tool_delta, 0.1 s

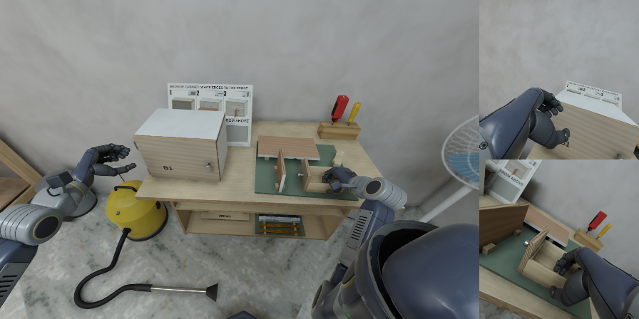R 338 547 439, -12 96 25, 9 -24 97, 28, tips 15 25 124, 24 68 125, 6 68 125, -10 40 66, -21 39 60. L -328 361 391, 57 47 67, 53 42 -74, 36, tips 15 -21 124, 21 -72 125, 4 -72 125, -12 -73 122, -27 -75 109. Base. Head -20 43. Camera 598, 0 68 73, 100 0 0

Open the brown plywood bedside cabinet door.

R500500500500500500491t500505500i500495500m500495500r500500500l500500500 L500500500t500500500i500500499m500500500r500500500l500500500 B500500500
